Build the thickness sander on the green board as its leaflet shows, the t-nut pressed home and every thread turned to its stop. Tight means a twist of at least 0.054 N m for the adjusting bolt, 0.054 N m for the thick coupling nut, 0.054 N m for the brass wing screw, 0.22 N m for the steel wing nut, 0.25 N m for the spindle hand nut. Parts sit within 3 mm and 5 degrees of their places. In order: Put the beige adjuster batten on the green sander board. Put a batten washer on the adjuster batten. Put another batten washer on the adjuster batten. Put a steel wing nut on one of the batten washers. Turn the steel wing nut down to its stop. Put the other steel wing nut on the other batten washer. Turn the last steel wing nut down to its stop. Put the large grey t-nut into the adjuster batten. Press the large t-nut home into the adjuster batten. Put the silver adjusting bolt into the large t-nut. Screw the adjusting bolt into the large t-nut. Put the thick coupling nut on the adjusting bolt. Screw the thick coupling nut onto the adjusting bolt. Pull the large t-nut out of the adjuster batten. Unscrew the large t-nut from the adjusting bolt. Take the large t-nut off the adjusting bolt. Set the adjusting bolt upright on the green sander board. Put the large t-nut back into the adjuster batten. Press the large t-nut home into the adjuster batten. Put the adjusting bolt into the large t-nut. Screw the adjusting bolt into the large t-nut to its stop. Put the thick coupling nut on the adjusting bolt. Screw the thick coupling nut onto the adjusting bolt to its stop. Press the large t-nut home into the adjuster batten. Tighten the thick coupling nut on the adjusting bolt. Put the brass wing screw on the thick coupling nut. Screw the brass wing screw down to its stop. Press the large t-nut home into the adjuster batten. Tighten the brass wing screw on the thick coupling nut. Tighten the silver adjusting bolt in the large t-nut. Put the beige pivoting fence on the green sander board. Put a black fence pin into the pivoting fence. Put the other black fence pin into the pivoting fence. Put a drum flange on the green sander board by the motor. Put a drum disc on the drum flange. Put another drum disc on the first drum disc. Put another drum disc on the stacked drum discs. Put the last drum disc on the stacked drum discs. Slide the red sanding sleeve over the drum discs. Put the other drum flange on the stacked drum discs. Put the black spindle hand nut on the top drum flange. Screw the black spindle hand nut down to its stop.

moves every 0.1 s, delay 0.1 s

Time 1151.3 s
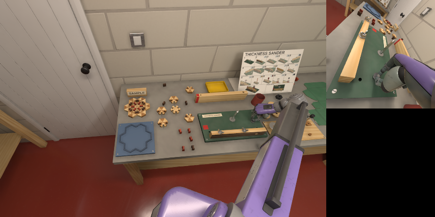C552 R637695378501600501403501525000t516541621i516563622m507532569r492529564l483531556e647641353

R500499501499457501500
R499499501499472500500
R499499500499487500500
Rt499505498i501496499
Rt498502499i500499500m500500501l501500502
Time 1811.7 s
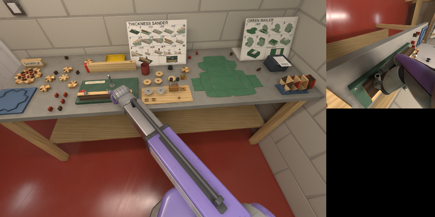C552 R436669403523557579411545493000t516534622i516566623m507532571r492529564l482531556e463624347

Rm500502511r499501506l500501507
Rt499494500i500502500m500501507r499502509l500500510
R501499499m500501505r500501507l500501509
Ri500498500m500501503r500501503
R501499498r500501503
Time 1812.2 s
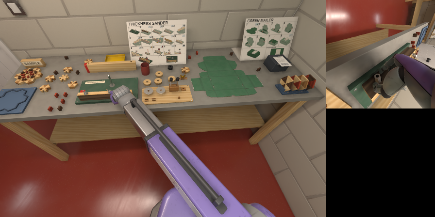C552 R436669402523557579411545493013t515525622i515572623m507534579r491531576l482531567e463624347

Rm499501503l500501502
R501499499m499501503l500501502
Rm500501503l500501502
Rm500501503
Rm500501503
Rl500500501
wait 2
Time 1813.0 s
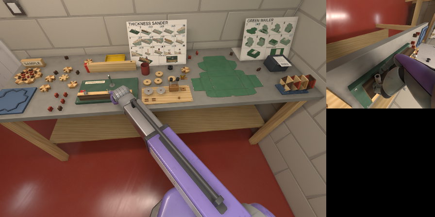C552 R436669402523557579411545493013t515525622i515571623m506536586r491532578l482532570e463624347

R501496497
R501492494
R502485491
R502480490
R501484493
hold
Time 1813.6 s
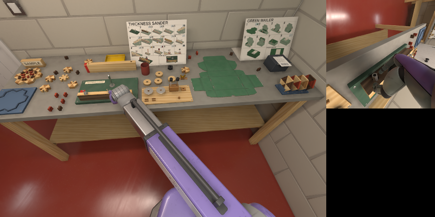C552 R436664399523557579411545493013t515525622i515571623m506536586r491532578l482532570e464620344

hold
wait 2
Rt500499500i500501500
Rt500492502i500510500
Rt500480503i500521499
Rt500474501i500528496
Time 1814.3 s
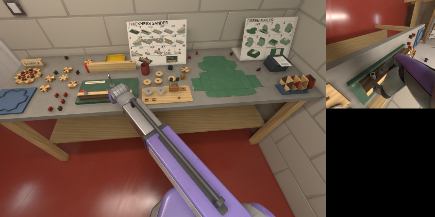C552 R436663399523557579411545493017t515523622i515573623m506536586r491532578l482532570e464618343

Rt500474498i501523495
hold
Ri500505499
hold
hold
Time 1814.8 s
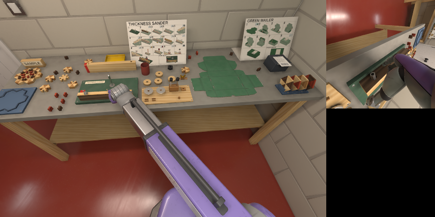C552 R436663399523557579411545493063t515491622i516604618m506536586r491532578l482532570e464618343

hold
R501497499
R501491499e500492501
R501483500e499484501
R501476500e499477501
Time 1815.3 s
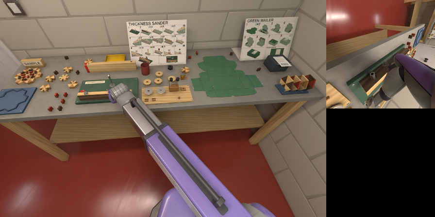C552 R436662399523557579411545493064t515491622i515604618m506536586r491532578l482532570e464618343

R501471500e499473501
R501468499e499471501
R501474499e499476501
R501478499e499479501
R501477500e499478501
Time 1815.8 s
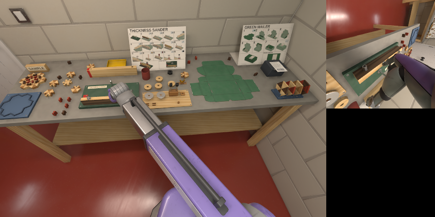C552 R436661399523557579411545493064t515491622i515604618m506536586r491532578l482532570e464617343

R501475500e499476501
R501478499e499478501
R501485499e499485501
hold
hold
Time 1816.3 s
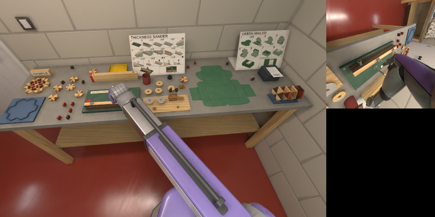C552 R436663399523557579411545493064t515491622i515604618m506536586r491532578l482532570e464619343

hold
hold
hold
hold
B500501500
B500505500
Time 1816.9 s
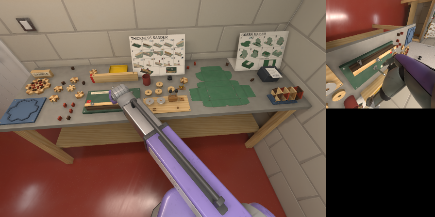C552 R436663399523557579411545493064t515491622i515604618m506536586r491532578l482532570e464619343

B499510500
B498515500
B498520500
B498526500
B498530500
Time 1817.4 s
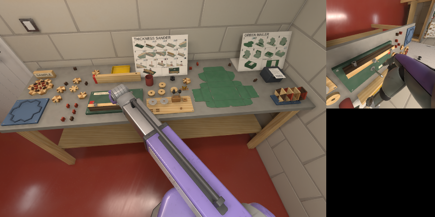C552 R436663399523557579411545493064t515491622i515604618m506536586r491532578l482532570e465619343

B497535500
B497539500
B496543500
B496547500
B496550500
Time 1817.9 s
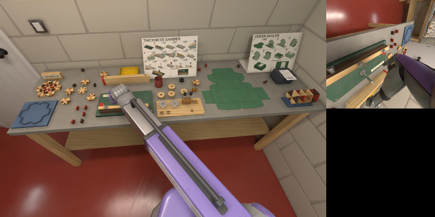C552 R436664399523557579411545493064t515491622i515604618m506536586r491532578l482532570e466619343

B496554500
B495557500
B495561500
B495563500
B495565500
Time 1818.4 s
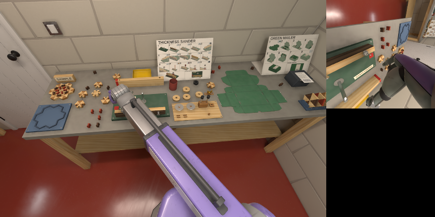C552 R436663399523557579411545493064t515491622i515604618m506536586r491532578l482532570e467619343

B494566500
B494568500
B494570500
B494571500
B494571500
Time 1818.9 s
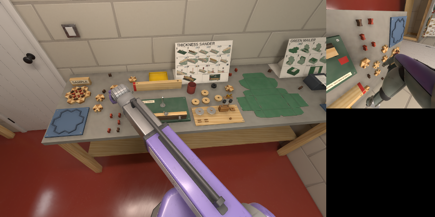C552 R436663399523557579411545493064t515491622i515604618m506536586r491532578l482532570e467619342

B494570500
B494570500
B494570500
B495568500
B495568500
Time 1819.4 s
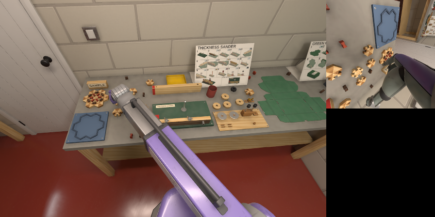C552 R436663399523557579411545493064t515491622i515604618m506536586r491532578l482532570e467619342

B495565501
B494563501
B495561500
B495558500
B495555500
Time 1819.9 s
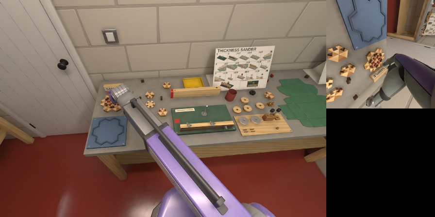C552 R437663399523557579411545493064t515491622i515604618m506536586r491532578l482532570e467619342

B495552500
B496548500
B497544500
B497539500
B497535500
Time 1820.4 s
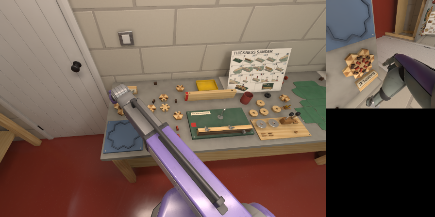C552 R437663399523557579411545493064t515491622i515604618m506536586r491532578l482532570e466619343

B497531500
B498526500
B498521500
B499516500
B499511500
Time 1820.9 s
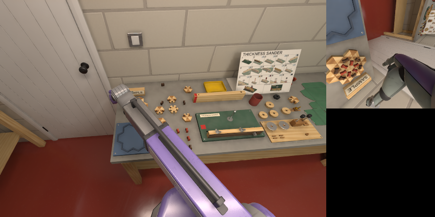C552 R437663398523557579411545493064t515491622i515604618m506536586r491532578l482532570e465619343

B500506500
hold
hold
hold
hold
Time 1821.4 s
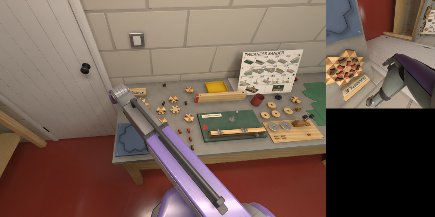C552 R436663399523557579411545493064t515491622i515604618m506536586r491532578l482532570e464619343

R513508508495510498500t500502500i500498501
R527516515490521495500t500506500i500495501
R542517517488528494500t500509500i500493502
R551513512490530494500t500510500i500491502
R558508506493529495500t500509498i500492502
